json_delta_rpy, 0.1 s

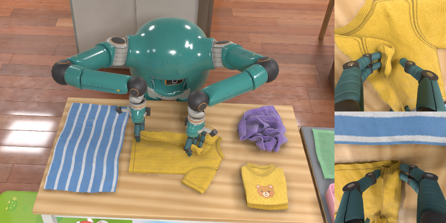R 486 -106 805, 0 0 -100, -100 0 0, 40, tips 0 -29 145, 12 29 147, -12 28 146. L 554 107 808, 1 0 -100, 86 -50 0, 41, tips 0 30 145, 12 -28 147, -12 -28 146. Base. Camera 1634 23 1993, -73 -1 -68, -4 100 2

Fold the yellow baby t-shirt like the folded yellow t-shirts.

{"right": {"position": {"x": 4.8, "y": 0.2, "z": -0.2}}, "left": {"position": {"x": 4.5, "y": -2.6, "z": 0.3}}}
